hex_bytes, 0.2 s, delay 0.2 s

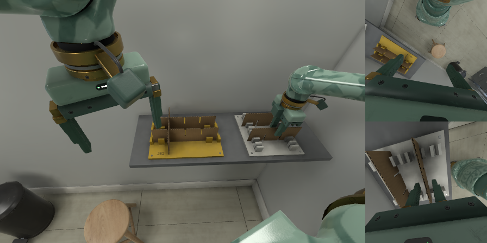R 348 468 413, 0 100 0, 4 0 -100, 30. L -101 218 187, 0 100 0, -90 0 -44, 110. Base. Camera 544, 0 72 70, 100 0 0

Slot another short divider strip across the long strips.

80080180A800800800BA2800800800800800800000800800800
